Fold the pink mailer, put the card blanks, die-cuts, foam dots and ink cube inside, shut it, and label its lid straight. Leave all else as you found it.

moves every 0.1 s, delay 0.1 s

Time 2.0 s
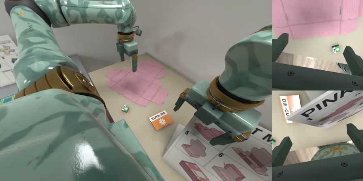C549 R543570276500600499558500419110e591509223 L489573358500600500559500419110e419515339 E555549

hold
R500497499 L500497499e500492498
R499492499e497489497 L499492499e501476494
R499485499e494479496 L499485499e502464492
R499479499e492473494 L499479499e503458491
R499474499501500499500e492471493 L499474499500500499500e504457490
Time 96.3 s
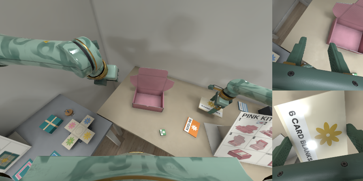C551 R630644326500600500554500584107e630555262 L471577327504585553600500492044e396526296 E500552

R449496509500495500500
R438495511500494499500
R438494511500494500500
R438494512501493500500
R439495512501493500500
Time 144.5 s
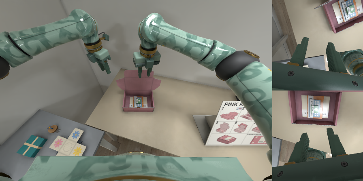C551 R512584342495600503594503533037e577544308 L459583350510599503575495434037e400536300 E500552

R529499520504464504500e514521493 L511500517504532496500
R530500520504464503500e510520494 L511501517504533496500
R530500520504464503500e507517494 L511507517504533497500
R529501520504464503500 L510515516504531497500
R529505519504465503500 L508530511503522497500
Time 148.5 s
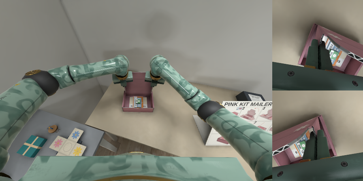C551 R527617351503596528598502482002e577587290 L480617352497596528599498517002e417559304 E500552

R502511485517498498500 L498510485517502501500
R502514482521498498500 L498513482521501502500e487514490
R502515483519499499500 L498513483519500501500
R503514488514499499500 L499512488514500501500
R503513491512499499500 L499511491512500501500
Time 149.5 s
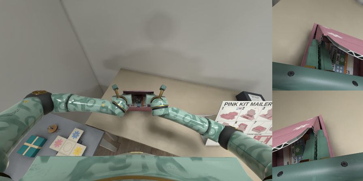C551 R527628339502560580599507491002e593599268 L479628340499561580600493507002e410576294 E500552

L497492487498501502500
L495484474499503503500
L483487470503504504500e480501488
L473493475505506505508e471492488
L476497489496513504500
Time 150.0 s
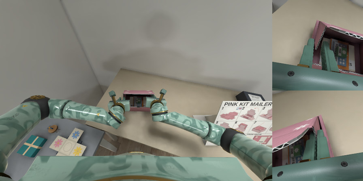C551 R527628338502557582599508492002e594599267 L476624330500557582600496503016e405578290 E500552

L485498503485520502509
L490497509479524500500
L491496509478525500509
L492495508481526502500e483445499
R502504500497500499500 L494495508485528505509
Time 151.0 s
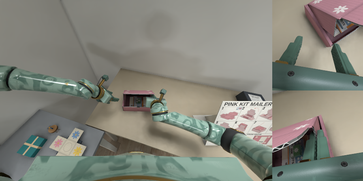C551 R528628338502557582599508492002e594599267 L466622334537583541563510423066e388538291 E500552

L506502505519523512506
L508501504520522511500
L509501503521521511506
L508501503521520510500
L508501503519519509500
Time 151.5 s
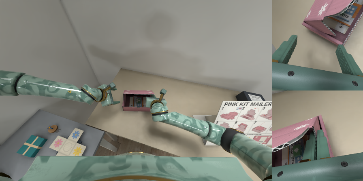C551 R528628338502557582599508492002e594599267 L470623336540574554522550416078e388544291 E500552

L506501502515515507500
L505501501511510505500
L502500500506505503500
L501500500502502501503
hold
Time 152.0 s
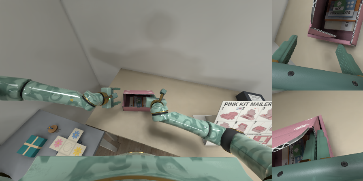C551 R528628338502557582599508492002e594599267 L472623337544567560500567426078e388547291 E500552

hold
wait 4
L501500501
hold
hold
hold
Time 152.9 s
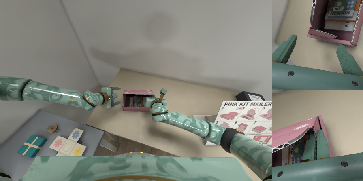C551 R528628338502557582599508492002e594599267 L472624337544567560499567426081e389547291 E500552

L505505503502503496500
L510511507504507493497
L513514509504509492500
L515513510503509492500
L517513511501508492500
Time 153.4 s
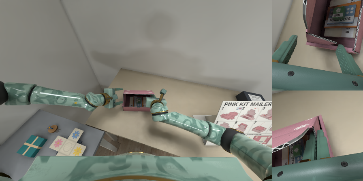C551 R528628338502557582599507492002e594599267 L477628340556559558499570429078e389553290 E500552

L516511510500507492492
L510506506
L503502502500502498486
hold
R501503497497500500514
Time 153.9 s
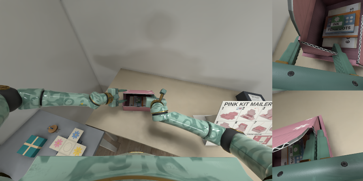C551 R528628338502557582599507492002e594599267 L482632343565554553499571429059e391562289 E500552

R502495486497500499500 L500500500
R504485474499499497500e507501490
R515486469503496495500 L501497500497500501500
R526491473504493494508 L500496501495500501500
R525488488494488495500 L501497502
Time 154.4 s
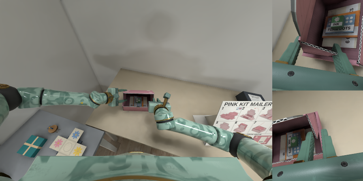C551 R532624327502556583600503496024e598599262 L482632343566556551499568427059e392561290 E500552

R516480502481483497508e535461518 L500499501
R509474508475481499500e530454528
R508473508473480499509
R507472508474479497500
R505472509477477495512
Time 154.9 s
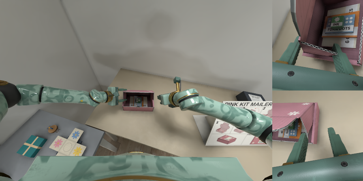C551 R539613328482581556596503527041e615580269 L482631344565557550499567426059e392558291 E500552

R497476513483475492500
R488482517490472488512
R483487519496471485500 L500500500500500500500
R481490520500471485512
R481492520502471485500
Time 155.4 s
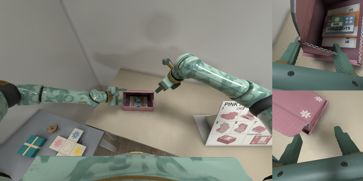C551 R535604336481594527572494569076e609566286 L482631344565557550499567426059e392558291 E500552

R481492520502471484512 L500499499
R480491520502472484500
R479491520502472485511
R473492519502473486500
R464494516502476487500
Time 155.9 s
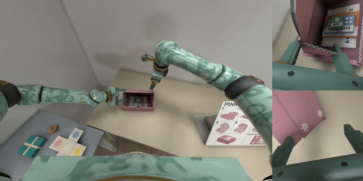C551 R524600347495597523522478595100e591560300 L482631344565557550499567426059e392558291 E500552

R454497509501485492500
R450502501501494497500e452501510
R459509492499499500500
R471515486497500500500
R485516485496501501500
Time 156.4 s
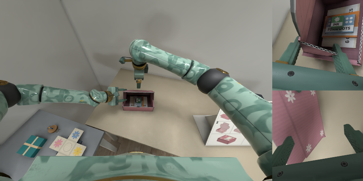C551 R502602349501598522501478598100e568559307 L482631344565557550499567426059e392558291 E500552

R495515486496501501500
R500517488495500501500
R500520489494500500500
R500524488493500500500
R500526487493500500497
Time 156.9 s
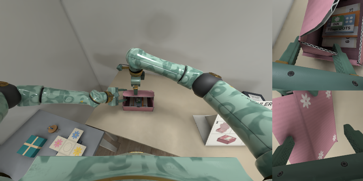C551 R499610342501599512502488599099e565563306 L482631343565556551499568426059e392559290 E500552

R500525492495500500500
R501523498497500500489
R501521501
R501518503500500500484
R501514502502500500500
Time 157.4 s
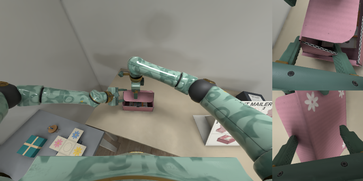C551 R499622340500600504501496600071e563568304 L482631344565556551499568427059e392559290 E500552

R501510502503501500480
R501507500504501500500
R501503499505500500500
R501502499504500500500
hold
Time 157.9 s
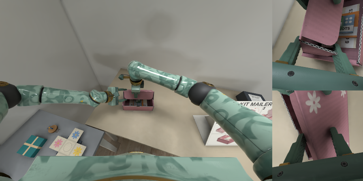C551 R499625340500600509501491600049e564571302 L482631344565556551500568426059e392559290 E500552

R500501500501501500497
R500501500500501500496
R500501500500500500500
hold
hold
L500499499500501501515
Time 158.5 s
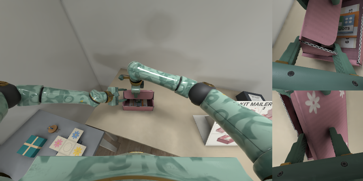C551 R499625341500599510502490599046e564571302 L482631344565556551500567426059e392559291 E500552

R501501499500500500503
hold
hold
R500501501500501500497 L498499499500499501500
L487493494500496504500
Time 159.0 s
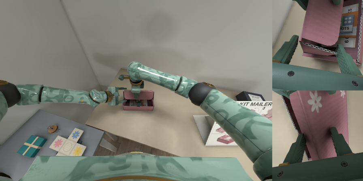C551 R499625340500599510501490599050e564572302 L482631344565557550499567426074e392558291 E500552

R500502500501500500496 L473487488499492509500e489467500
R501506496506500500490 L463486488495489515503e494455504
R501511492512500500500 L459488491490487519500e499454505
R501514491514500500508 L462492494483489521500e507453508
R501514492515500499500 L467495496478492520500e517452512
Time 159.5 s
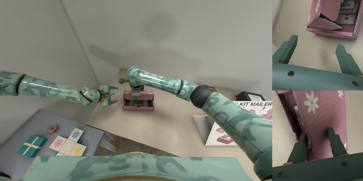C551 R499628339500597522502478597040e566574301 L465625339541574553497559420077e388542291 E500552

R500514494514500499500e504507495 L473495498476494517500e527449515
R500514494513500500500e505516491 L475494499476494515500e534452515
R500514495513500500500 L476493500476494515500e528467511
R501514495514500500505 L477492500476495514500e518488508
R500511495506500500500 L482492498479496511500e507503505
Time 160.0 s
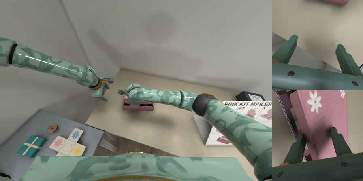C551 R499635336501588547502453588055e569581296 L450622338511598519496520402077e400519297 E500552

R500506494494500500504 L487494498484497508500e503509504
R499504494487500501500 L492497499491499505500e502507503
R500503494485500501503 Le502504502
R500503493484500500500 L500500499499500501500
R500505493482500500500
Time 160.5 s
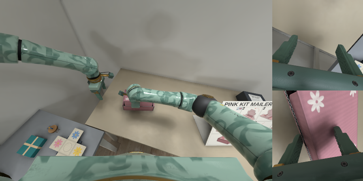C551 R499637333501594535502465594063e569582295 L446620338500600500498500400077e402521299 E500552

R500506494482500501500
R500507495482500501500
R500506497484500500500
R499505498487500500503
R499504498489500501500
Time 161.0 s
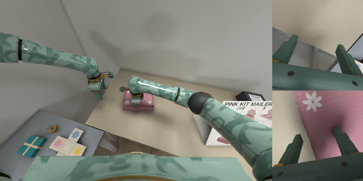C551 R499640330500600505502495600062e565580297 L446620338500600500498500400077e402521299 E500552

R500504499490500501500
R500505499493500500500
R500505500
R500504500
hold
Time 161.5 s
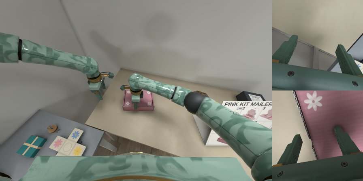C551 R499642330500600493502507600065e561580298 L446620338500600500498500400077e402521299 E500552

hold
R501476499
R504451499501499501497
R516442501505494503500
R530448500508488504497
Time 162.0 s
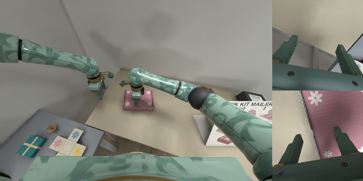C551 R500629330499600495500505600062e565575300 L446620338500600500498500400077e402521299 E500552

R540453500511484506500
R545457501513483507496
R547459501514482507500
R547459500515482507497
R547459500515481507500e554494467
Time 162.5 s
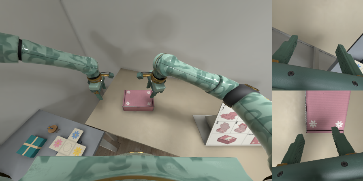C551 R522606331485598515472481594052e593567296 L446620338500600500498500400077e402521299 E500552

R547459499515481507496e551494462
R547459499514482507500e547491460
R547458499514482507497
R546458499515481507500 L500499500
R546458499515481508497
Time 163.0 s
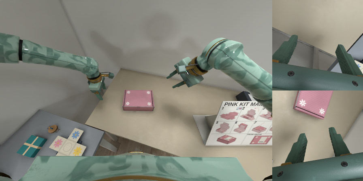C551 R547584331464588531448453572045e619563277 L446620338500600500498500400077e402522299 E500552

R544459498515482507500
R541462498514484507500
R532470499511487505500
R522479499507491503500
R511489499504495502500
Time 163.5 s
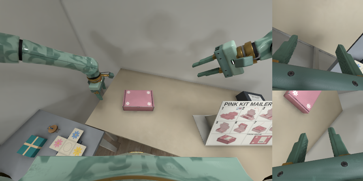C551 R568565331443574537438433540042e634553254 L446620338500600500498500400077e402522299 E500552

R503496499501499501497
R500499500500500500497
hold
hold
hold
hold
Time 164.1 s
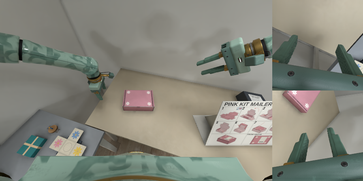C551 R569564331442573537438432539039e634552253 L446620338500600500498500400077e402522299 E500552

hold
B500498500
B499493501
B497488502
B496483502
B496479503
B495474504
